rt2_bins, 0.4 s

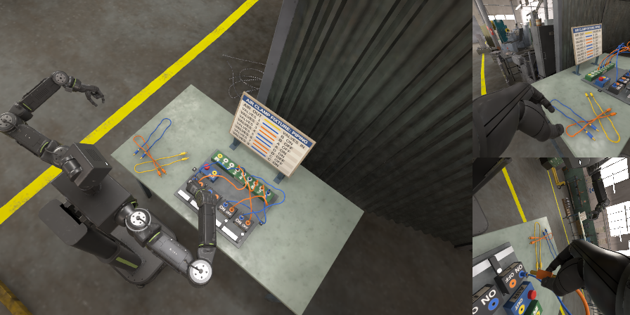R 368 -237 241, 44 9 -89, -18 98 1, 2, tips 12 28 104, 13 48 106, 6 38 53, -9 36 47, -18 35 43. L 374 419 315, -15 -55 -82, -96 26 0, 14, tips 13 -21 105, 12 -58 105, 6 -37 62, -8 -34 55, -18 -33 50. Base. Camera 32 -579 1652, 38 19 -90, 62 -78 10

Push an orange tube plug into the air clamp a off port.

0 150 150 53 134 89 124 255 128 128 128 128 128 128 128 128 128 128 128 128 128 128 128 128 128 128 128 128 128 212 128 128 128 128 128 128 128 128 128 128 128 128 128 128 128 128 128 128
